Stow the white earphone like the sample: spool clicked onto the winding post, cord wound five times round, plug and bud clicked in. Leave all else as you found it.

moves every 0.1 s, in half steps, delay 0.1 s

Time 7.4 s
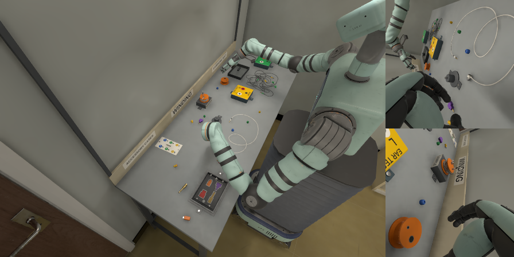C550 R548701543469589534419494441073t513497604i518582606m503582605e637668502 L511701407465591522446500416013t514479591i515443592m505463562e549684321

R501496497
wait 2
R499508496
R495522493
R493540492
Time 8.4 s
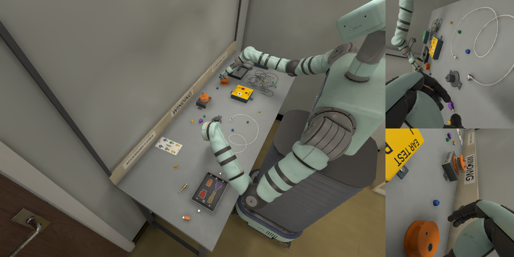C550 R545715541469589534419494441073t513497604i518582606m503582605e634671498 L511701407465591522446500416013t514479591i515443592m505463562e549684321

R497534499
R499518498
hold
hold
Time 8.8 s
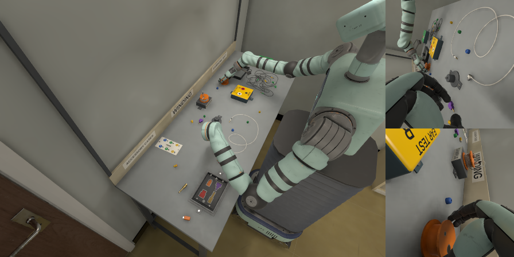C550 R545722541469589534419494441073t513497604i518582606m503582605e630672496 L511701407465591522446500416013t514479591i515443592m505463562e549684321

hold
R502496499t500505500i500496500m500495500
Rt500506500
Ri500496500m500495500
Rt500505500i500496500m500495500
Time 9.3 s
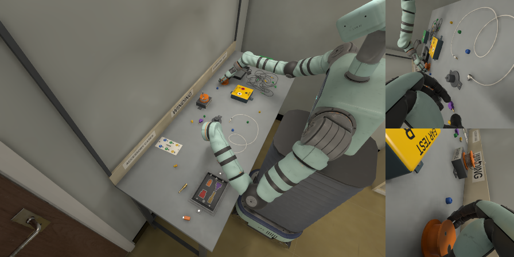C550 R545722541469589534419494441064t513501604i518578606m504578605e630672496 L511701407465591522446500416013t514479591i515443592m505463562e549684321

Rt500505500i500496500m500495500
Rt500505500m500495500
Rt500505500i500496500m500495500
Rt500505500m500495500
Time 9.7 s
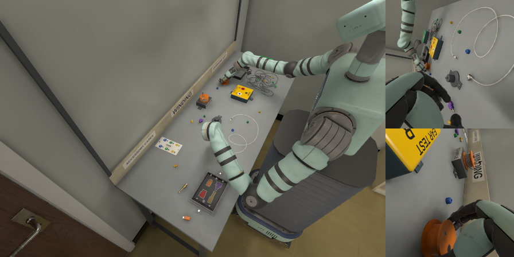C550 R545722541469589534419494441054t513507604i518574606m504572605e630672496 L511701407465591522446500416013t514479591i515443592m505463562e549684321

Rt500505500i500496500m500495500
Rt500504500i500496500m500495500
Rt500499500i500496500m500501500
Ri500496500m500501500
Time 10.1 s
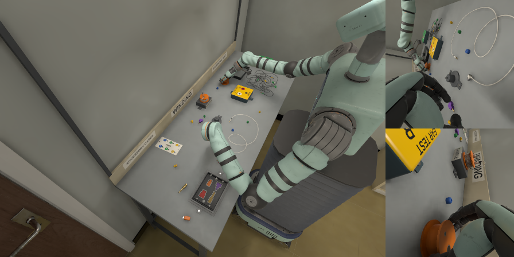C550 R545722541469589534419494441047t513510604i518570606m504569606e630672496 L511701407465591522446500416013t514479591i515443592m505463562e549684321

Ri500495500
Ri500495500
Rt500504500i500498500m500499500
Rt501518498i500491498m500494499
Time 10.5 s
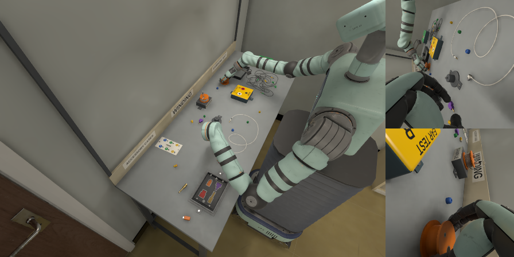C550 R545722541469589534419494441047t513508604i518565606m504570606e630672496 L511701407465591522446500416013t514479591i515443592m505463562e549684321

Rt502531494i500484496m500490498
Rt502534491i499479495m500488497
Rt502530491i499480495
Rt502531490i499477493m500486496
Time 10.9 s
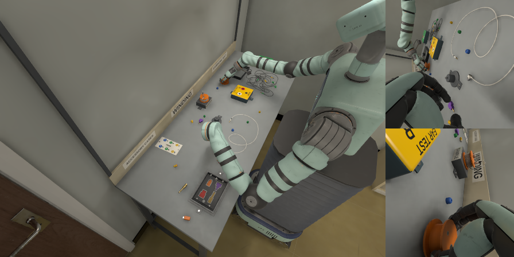C550 R545722541469589534419494441038t513515604i518564605m503567605e630672496 L511701407465591522446500416013t514479591i515443592m505463562e549684321

Rt502525493i500480495m500488497
Rt502520495i500482496m500490498
Rt502521495i499483496
hold
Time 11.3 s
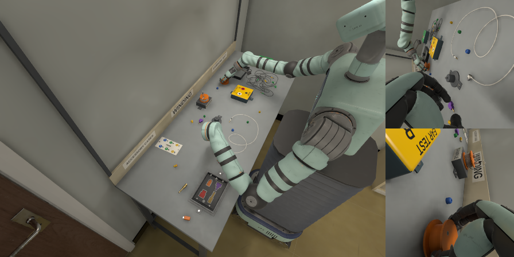C550 R545722541469589534419494441038t513514604i518563605m503566605e630672496 L511701407465591522446500416013t514479591i515443592m505463562e549684321

hold
hold
hold
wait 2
Re506484517
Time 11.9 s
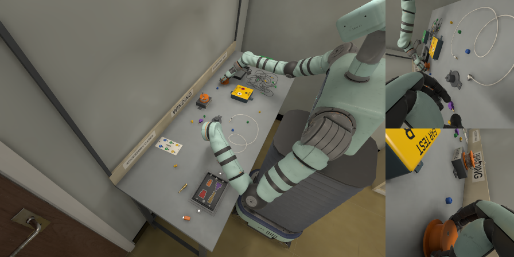C550 R545722541469589534419494441038t513514604i517563605m503566605e630672496 L511701407465591522446500416013t514479591i515443592m505463562e549684321

R499494498e513470531
R502496499t502526494i500481496m501490498e514464533
Rt501522495i500484497m501491498e509464531
Re504462528
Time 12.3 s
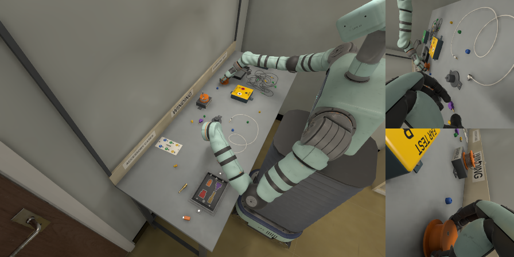C550 R544722541469589534419495441038t513514604i517563605m503566605e633667501 L511701407465591522446500416013t514479591i515443592m505463562e549684321

Rt502524494i500483496e501462525
Re497462522
Rt502522495e492462518
Re490464514
